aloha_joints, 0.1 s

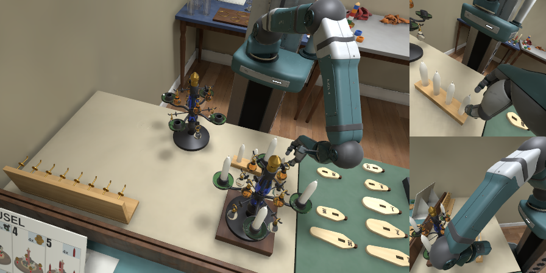R joints -38 54 78 89 -149, 429 253 122, 8 -33 -94, -97 -24 0, 20, tips 15 22 124, 15 71 125, 6 43 74. Torso joints 651. Base. Camera 1057 202 785, -63 -26 -73, -46 88 8
[-0.668, 0.944, 1.366, 1.551, -2.600, 0.21, 0.015, 0.022, 0.124, 0.015, 0.071, 0.125, 0.006, 0.043, 0.074, 0.651, 0.000, 0.000, 0.000]

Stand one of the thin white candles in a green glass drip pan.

[-0.650, 0.980, 1.366, 1.515, -2.600, 0.21, 0.015, 0.022, 0.124, 0.015, 0.072, 0.125, 0.006, 0.044, 0.074, 0.651, 0.000, 0.000, 0.000]
